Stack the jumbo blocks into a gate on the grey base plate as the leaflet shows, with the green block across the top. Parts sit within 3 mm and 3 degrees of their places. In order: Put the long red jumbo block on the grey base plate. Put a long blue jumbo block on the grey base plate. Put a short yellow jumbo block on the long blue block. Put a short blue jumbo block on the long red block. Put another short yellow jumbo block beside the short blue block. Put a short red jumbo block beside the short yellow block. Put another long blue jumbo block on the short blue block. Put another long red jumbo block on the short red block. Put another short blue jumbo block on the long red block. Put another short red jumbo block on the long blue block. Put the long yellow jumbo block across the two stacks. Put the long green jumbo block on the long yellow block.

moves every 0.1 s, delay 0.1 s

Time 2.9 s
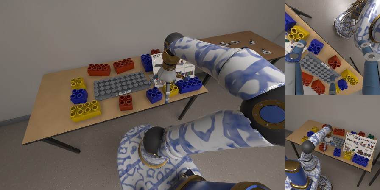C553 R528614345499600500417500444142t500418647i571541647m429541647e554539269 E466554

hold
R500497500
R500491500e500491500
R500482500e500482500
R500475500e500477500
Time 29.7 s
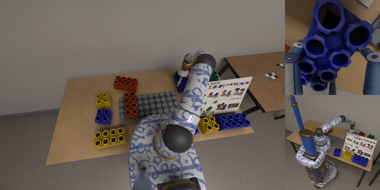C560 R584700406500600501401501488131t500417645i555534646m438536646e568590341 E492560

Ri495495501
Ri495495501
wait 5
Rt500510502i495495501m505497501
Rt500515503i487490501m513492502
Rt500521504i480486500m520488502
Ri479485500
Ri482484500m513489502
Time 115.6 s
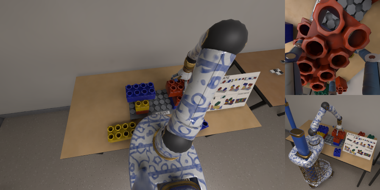C560 R568664371500600502484498599122t500417646i549534647m445532648e551543315 E492560

R500502500t500499500i502500500m498500500
Rt500499500i502500500m498501500
Rt500499500i503501500m497501500
Rt500497500i509503500m492504500
Rt500494498i520507500m486507499
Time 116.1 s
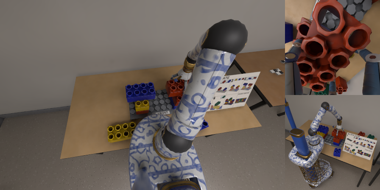C560 R568665371500600502484498599128t500413644i552535647m443534648e551543315 E492560

Rt500497498i521507499
Ri512504499
Rt500503501i503500500
Rt500506502
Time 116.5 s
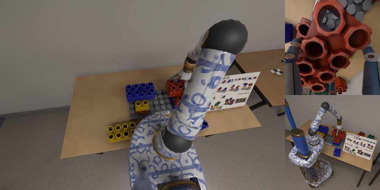C560 R568665371499600503484497599142t500411643i572542647m429541647e552543315 E492560

Rt500507503i499499500
Rt500506503
hold
R500498500
R500490500t500502501
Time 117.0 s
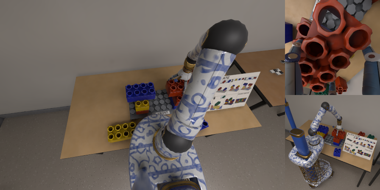C560 R568665371499600502484498599142t500416646i571541647m429541647e552543315 E492560

R501480499t500502501
R503466495
R508459488499499500500
R518468473499497500500
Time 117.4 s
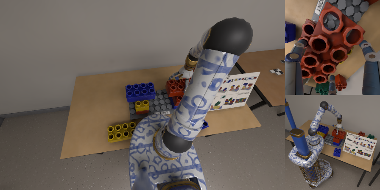C560 R569657370500600503484497599142t500418647i571541646m429541647e550540310 E492560

R527483459499496500500
R530494451499496500500
R530499450499495500500
R528504450499495500500
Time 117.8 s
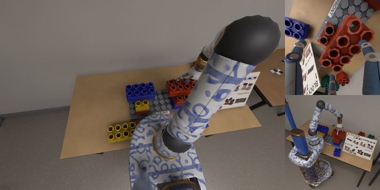C560 R578648355500600502479498598142t500418647i571541646m429541647e550533298 E492560

R527510451499496500500
R524521453499496499500
R522531457499496499500
R519537460499496500500
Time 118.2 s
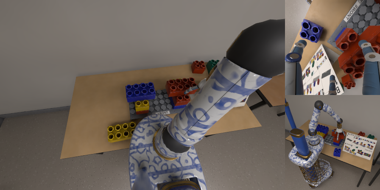C560 R590652335500600502473498596142t500418647i571541646m429541647e553532290 E492560

R518539462499497500500
R516540463499497499500
R514539464499497499500
R512535471500497499500
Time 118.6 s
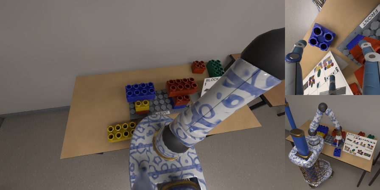C560 R598669319500600501468499595142t500418647i571541646m429541647e564536292 E492560

R509530478
R505522487
R502514493
R501506497
